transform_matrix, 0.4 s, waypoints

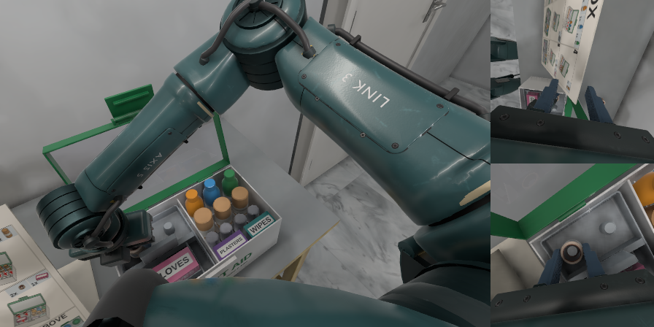R 371 94 104, 26 -3 -96, -10 -100 0, 36. L 382 262 300, 0 1 -100, 99 17 0, 47. Base. Head -22 47. Camera 103 -31 554, 63 -26 -73, -38 -92 0
right matrix: 0.960 -0.096 0.264 0.371 -0.092 -0.995 -0.026 0.094 0.265 0.001 -0.964 0.104; gripper: 0.036
left matrix: -0.171 0.985 0.001 0.382 0.985 0.171 0.012 0.262 0.011 0.003 -1.000 0.300; gripper: 0.047
base: 0.000 0.000 0.000
head: -0.392 0.821

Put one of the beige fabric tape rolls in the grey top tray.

right matrix: 0.960 -0.096 0.263 0.371 -0.092 -0.995 -0.026 0.094 0.265 0.001 -0.964 0.103; gripper: 0.051
left matrix: -0.171 0.985 0.001 0.382 0.985 0.171 0.011 0.262 0.011 0.002 -1.000 0.299; gripper: 0.054
head: -0.390 0.821
